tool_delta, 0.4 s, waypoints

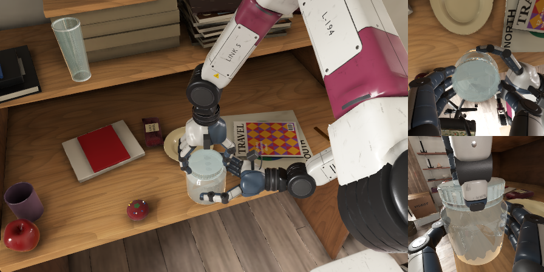R 5 746 588, -99 10 11, 12 0 99, 94, tips 0 -58 145, 23 54 147, 0 54 147, -23 54 147. L -1 676 586, -1 100 0, 100 1 3, 80, tips 0 49 145, 23 -44 147, 0 -49 147, -23 -42 147. Camera 1477, -1 71 71, 100 1 0

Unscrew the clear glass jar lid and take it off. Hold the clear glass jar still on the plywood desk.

R499500500500500500486t500540496i500478499m500478499r500479499 L501501500500499404485t500460491i500523497m500523498r500522497
